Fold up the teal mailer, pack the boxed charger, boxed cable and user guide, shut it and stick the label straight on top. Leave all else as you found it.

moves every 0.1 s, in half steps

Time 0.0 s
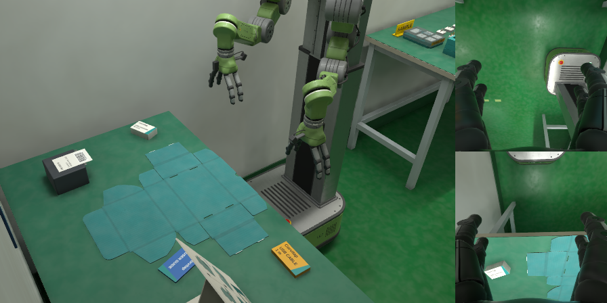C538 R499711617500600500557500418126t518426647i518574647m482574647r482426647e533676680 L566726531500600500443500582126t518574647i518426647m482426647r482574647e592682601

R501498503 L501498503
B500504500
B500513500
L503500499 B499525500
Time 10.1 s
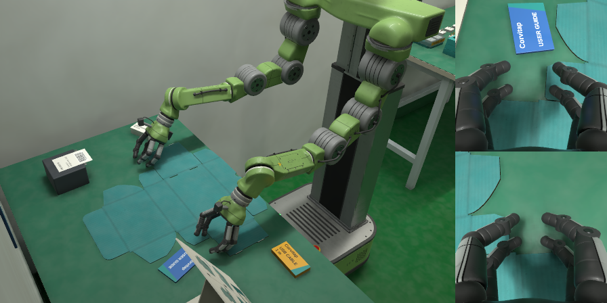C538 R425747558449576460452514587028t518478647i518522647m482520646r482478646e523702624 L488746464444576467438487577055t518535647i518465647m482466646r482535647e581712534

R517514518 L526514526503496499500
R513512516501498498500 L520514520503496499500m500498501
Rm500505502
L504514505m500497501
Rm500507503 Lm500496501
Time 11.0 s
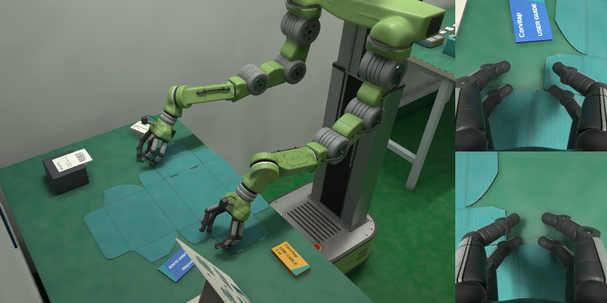C538 R428747562449576459451513586028t518478647i518522647m482517645r482478646e527703629 L492746469444576466437487576055t518535647i518465647m482465646r482535647e586714540

Rm500513504 Lm500496501 B482492500
Rm500513503 Lm500496501
Rm500511502
Rm500510502
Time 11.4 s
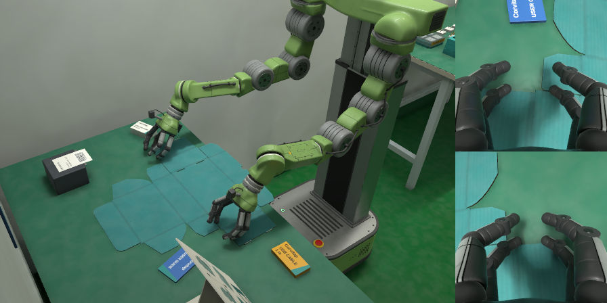C538 R432747569449576459451514586028t518478647i518522647m482523647r482478646e529703633 L496746476445576466436487576055t518535647i518465647m482464646r482535647e589715545

hold
hold
Rm500506502
hold
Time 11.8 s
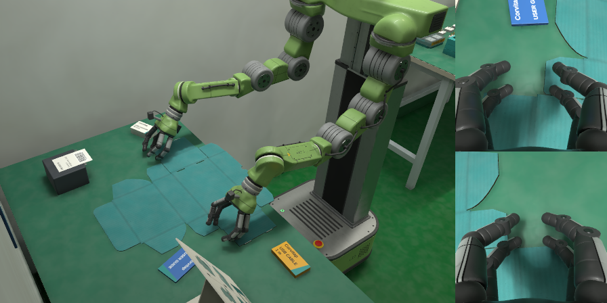C538 R432747568449576460451513586028t518478647i518522647m482524647r482478646e529703633 L496746475445576466436487576055t518535647i518465647m482465646r482535647e588714544

Rm500506502 Lm500495502
Rm500505502
hold
R507488500503496502500 L498492503500500500500m500494502
R524464499510486511500m500504503 L494472513501502498500
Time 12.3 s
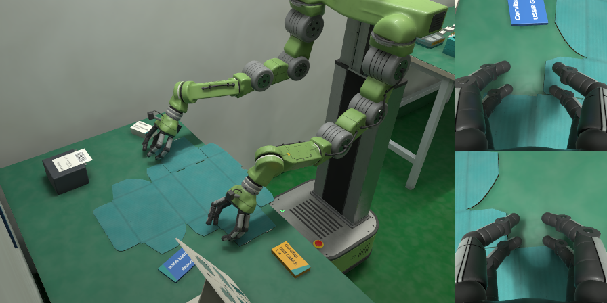C538 R433746568449577460450512586028t518478647i518522647m482526648r482478646e530703633 L496746475445577466436488576055t518535647i518465647m482464647r482535647e588714545

R549452498517474521500m500500501 L492462526503504495500
R580464505526462529500m500495499 L491466547505506489500m500502499
R599480510534452536500m500494498 L488480562504508483500m500504499
R604492508536448540500m500496498 L484492568505508482500m500504499
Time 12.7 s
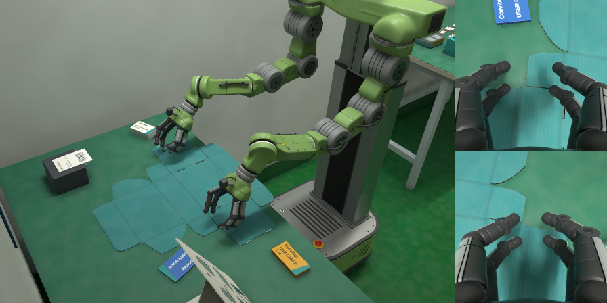C538 R447739568444573460430485569028t518478647i518522647m482524648r482478646e544708638 L493740484450581470438491578055t518535647i518465647m482462647r482535647e585710546

R601496506536448540500 L480500571506508480500m500502499
R601498506537450538500 L480502571508510481500
R601496506537450538500 L482500572506510483500
R603494507537448538500 L484502573505508482500
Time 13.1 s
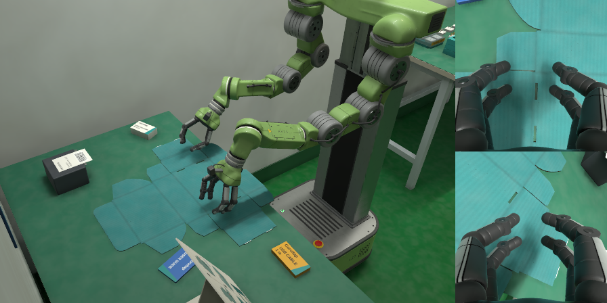C538 R469738570439567457420448531028t518478647i518522647m482522647r482478646e562714649 L489741500460589477443495582055t518535647i518465647m482464647r482535647e580706550

R603494507537448538500 L485500571506508480500
R603496507536448540500 L484502568508510481500
R601498506536448540500 L486506558505508484500
R599502505537448538500 L490512541504506491500
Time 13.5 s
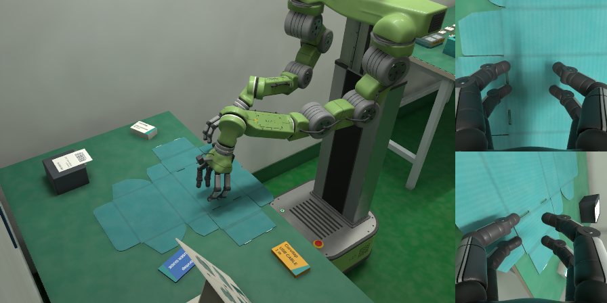C538 R490737571438561450437424485028t518478647i518522647m482522647r482478646e575716662 L486742514471594483447500585055t518535647i518465647m482464646r482535647e573700554

R590516504531456532500 L495516526503504495500
R573542502518472519500 L498520513
R550560497508488510500 L499522504
R522562493 L502524501
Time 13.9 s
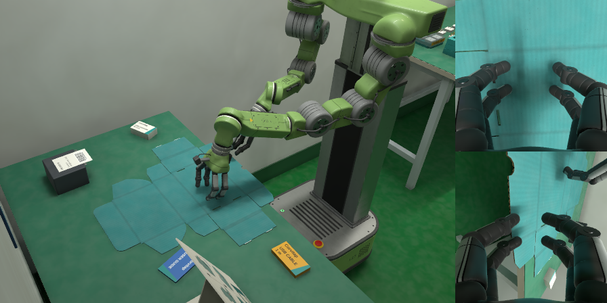C538 R506745572440559446456419461028t518478647i518522647m482522647r482478646e580718672 L485746518473595484449500586055t518535647i518465647m482464646r482535647e572701555

R494550484500498500500 L503524499
R469530475 L503524499
R463500473502500497500 L503528499
R474462481509500489500
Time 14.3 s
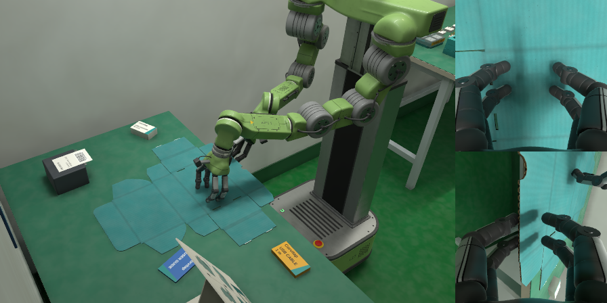C538 R501751567440559446456420460028t518478647i518522647m482522647r482478646e577720667 L485748518472595484449500586055t518535647i518465647m482464645r482535646e572702555

R481440485515500484500 L503528499
R478432483518500480500 Lm500501502r500501501
R469436475518500480500t500503499
R459444468518500480500r500506499 Lr500501502
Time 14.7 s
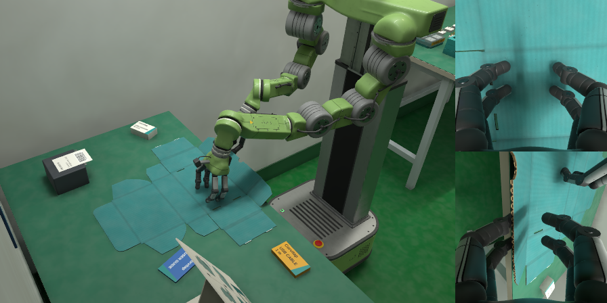C538 R497740564449573454446431451031t518475648i518522647m482522647r482472648e570714654 L485748518473595484449500586055t518535647i518465647m482464645r482535646e572701555

R450458463515500481500t500505498r500508498
R444476458514500483500t500504499i500499500m500499500r500506499 Lm500501502
R442494457512500486500t500506498i500494498m500494498r500510497 Lm500501502
R444510458510500488500t500507498i500490497m500490497r500513496
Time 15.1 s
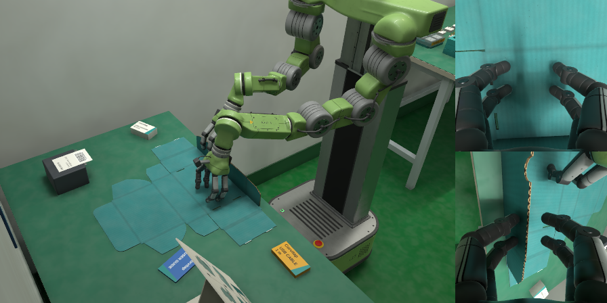C538 R486735556459583463438444444026t518479646i518520646m482521646r482473647e556706638 L485748518473595484449500586055t518535647i518465647m482464646r482535646e572701555

R447526461509500489500i500493498m500492498r500511497
R452538464508500491500t500497502i500505502m500505502r500505500
R463540473506500494500t500495502r500503501 Lm500500502
R478530486502498497500i500507502m500507502
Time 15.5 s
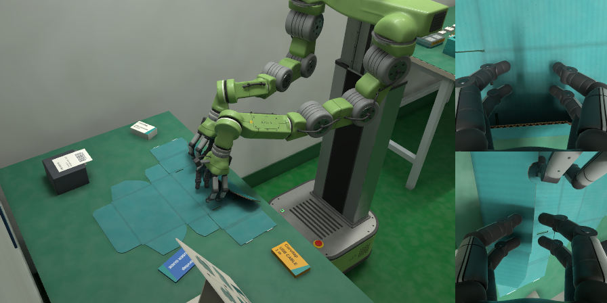C538 R477740550464588469434453441023t518480646i518519646m482519646r482475645e546701627 L485748518473595484449500586055t518535647i518465647m482465647r482535647e572701555

Rt500498500 L503530499501500498500
Rt500498500r500506502 Lr500501501
Rr500506503
Rr500507503
R490526493497498501500r500508503
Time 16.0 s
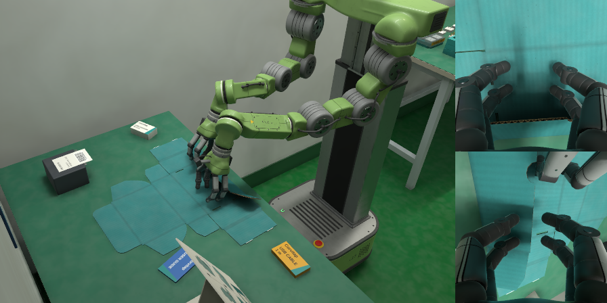C538 R477740550465589470434454441029t518477647i518522647m482522647r482475646e546701626 L485748517472595483449500586055t518535647i518465647m482465647r482536647e572702555

Rt500501500 Lm500499501
Rr500509502
hold
Rr500509502 Lm500498501
Rr500510502
Rr500510501 Lm500498500
Lr500501500
Rr500510500
Rr500511500 Lr500501500
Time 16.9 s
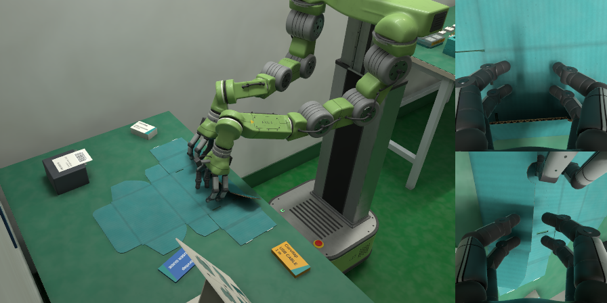C538 R477739550465589471433454441028t518478646i518522647m482522647r482476647e546700626 L485748518472595484449500586055t518535647i518465647m482465646r482536646e572702555

hold
Rr500511500
hold
Rr500512500
Rr500512499 Lr500500501
R494520494494496501500t500505500i500495500m500494500r500510499 Lm500498502
R509504501491494506500r500508500
R522488507488492504500t500505500i500494500m500494500
